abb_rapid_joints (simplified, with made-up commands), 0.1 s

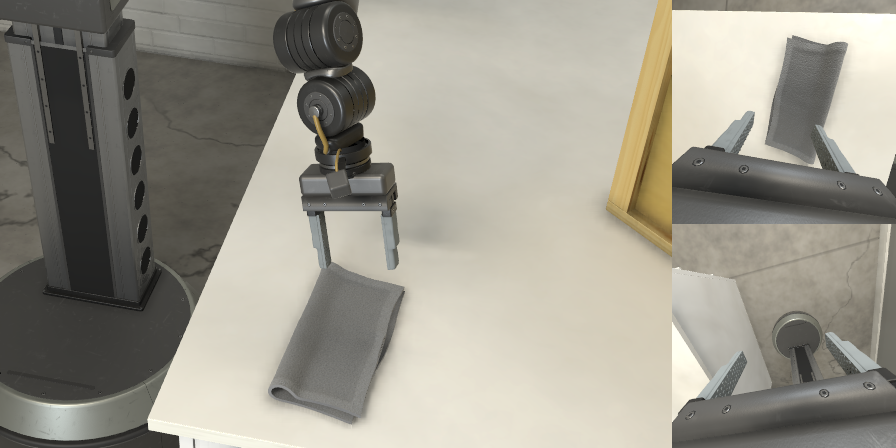R joints 149 -12 -132 93 -26 54 -154, 455 45 1192, 0 0 -100, 0 -100 0, 110. L joints -40 125 13 85 -49 11 106, 531 660 1039, 27 23 -94, -7 -97 -25, 80. Torso joints 754. Camera 1581 808 1986, -75 -13 -64, -20 98 4
T_ROB_R: MoveAbsJ [149.2,-12.4,-131.8,93.1,-26.3,54.4,-154.3], v10, fine, tool0;
T_ROB_R: g_MoveTo 110.0;
T_ROB_L: MoveAbsJ [-39.8,124.6,12.6,84.7,-49.1,10.7,106.4], v10, fine, tool0;
T_ROB_L: g_MoveTo 79.5;
Set_torso [753.9];

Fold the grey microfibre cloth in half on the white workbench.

T_ROB_R: MoveAbsJ [149.1,-12.5,-131.8,92.9,-26.3,54.4,-154.3], v10, fine, tool0;
T_ROB_L: MoveAbsJ [-31.7,123.6,11.1,92.3,-54.2,9.0,108.7], v400, fine, tool0;
